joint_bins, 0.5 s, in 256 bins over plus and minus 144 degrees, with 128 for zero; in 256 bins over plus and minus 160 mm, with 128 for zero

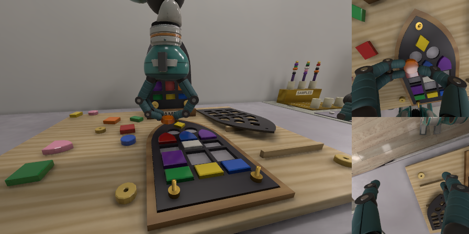R joints 135 100 -109 132 -76 78 145, 375 -300 931, 0 0 -100, 0 100 0, 126, tips 0 -75 146, 12 74 147, -12 74 147. L joints 126 46 -99 99 -74 71 -18, 479 40 881, -1 0 -100, -6 -100 0, 22, tips 0 22 130, 12 -17 131, -12 -17 131. Torso joints 408. Base. Camera 192 5 980, 95 5 -31, 6 -100 0

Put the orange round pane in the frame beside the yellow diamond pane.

128 128 128 128 128 128 128 255 128 128 128 128 128 128 128 128 128 126 125 127 126 127 127 130 16 128 128 128 128 128 128 128 128 128 128 128 128 128
